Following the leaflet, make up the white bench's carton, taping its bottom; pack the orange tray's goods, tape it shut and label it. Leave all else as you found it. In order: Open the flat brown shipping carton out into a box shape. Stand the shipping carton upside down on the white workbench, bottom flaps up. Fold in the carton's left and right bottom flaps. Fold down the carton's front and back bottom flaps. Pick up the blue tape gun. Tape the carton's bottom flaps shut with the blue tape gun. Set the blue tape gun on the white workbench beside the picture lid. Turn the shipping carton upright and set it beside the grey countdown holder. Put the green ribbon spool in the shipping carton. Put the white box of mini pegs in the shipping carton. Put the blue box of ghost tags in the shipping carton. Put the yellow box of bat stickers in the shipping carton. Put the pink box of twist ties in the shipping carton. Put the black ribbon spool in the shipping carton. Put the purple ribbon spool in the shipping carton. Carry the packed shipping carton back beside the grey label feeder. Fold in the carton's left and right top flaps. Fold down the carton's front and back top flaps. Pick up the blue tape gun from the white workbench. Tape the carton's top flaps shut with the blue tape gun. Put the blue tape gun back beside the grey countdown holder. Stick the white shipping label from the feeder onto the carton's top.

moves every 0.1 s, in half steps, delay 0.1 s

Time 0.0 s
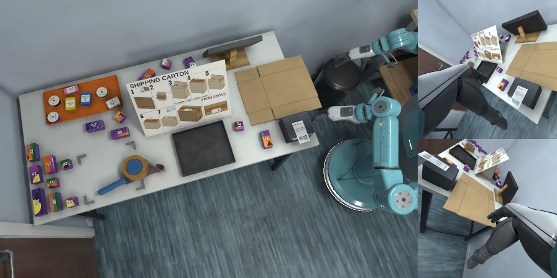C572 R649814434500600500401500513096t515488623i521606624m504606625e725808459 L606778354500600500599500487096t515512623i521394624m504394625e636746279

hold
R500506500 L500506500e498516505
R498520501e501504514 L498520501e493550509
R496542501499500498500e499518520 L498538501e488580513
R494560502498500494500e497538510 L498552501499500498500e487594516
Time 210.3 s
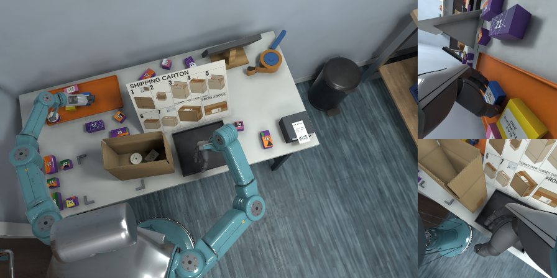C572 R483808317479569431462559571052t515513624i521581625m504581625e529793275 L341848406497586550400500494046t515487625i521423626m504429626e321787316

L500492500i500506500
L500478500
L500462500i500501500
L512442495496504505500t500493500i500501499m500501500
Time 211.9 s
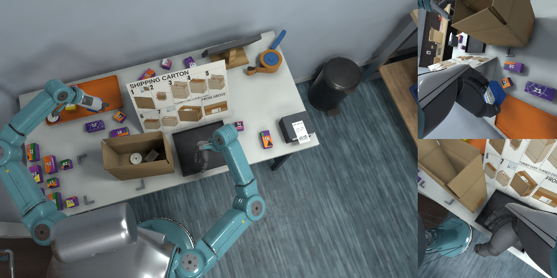C572 R483808317479569431462559571052t515513624i521581625m504581625e529793275 L374803378479591537406471518040t515486624i521431625m504430625e317757314

L565448431493510511500
L565448429493510511500
L565450429493510511500e540456507
L566454427493510511500
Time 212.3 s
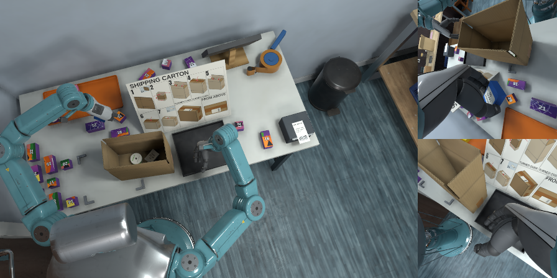C572 R483808317479569431462559571052t515513624i521581625m504581625e529793275 L387791363474590534411464527040t515486624i521431625m504430625e323749315

L564458424494510513500
L563462420494512513500t502486499i499508499m500505499
L565468416494514513500
L557482414493516517500e558462501
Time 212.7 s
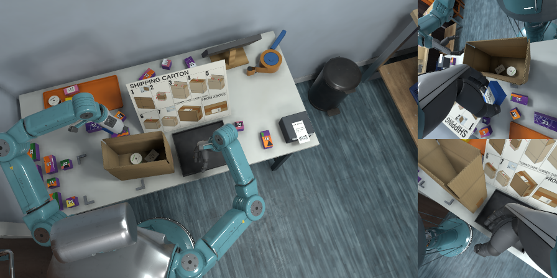C572 R483808317479569431462559571052t515513624i521581625m504581625e529793275 L401782347468589533417457535041t515486624i521430625m504430625e333740317

L547504411492518521500e558468501
L533516426493516517500e545480502
L515512461495508509500
hold
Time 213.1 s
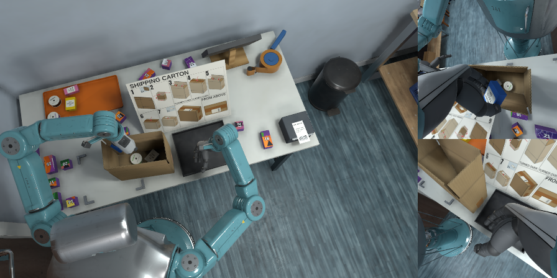C572 R483808317479569431462559571052t515513624i521581625m504581625e529793275 L411781329461586534428449546040t516486625i521430626m504430626e345734317

hold
Lt500487498m501505498
hold
L500504500
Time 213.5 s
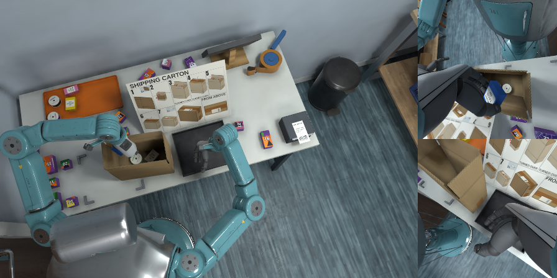C572 R483808317479569431462559571052t515513624i521581625m504581625e529793275 L411782328460585533429448547040t516486625i521430626m504430626e346734317

L502538501
L502580501
L500602500
L500604500e497538518
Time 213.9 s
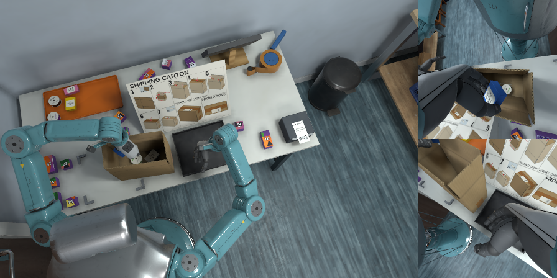C572 R483808317479569431462559571052t515513624i521581625m504581625e529793275 L412790328460585533429448547040t516486624i521430626m504430625e345737319

L500604500e503540518
L500604500e503542518
Re499500502 L499604504e505546518
L500600508e506546516
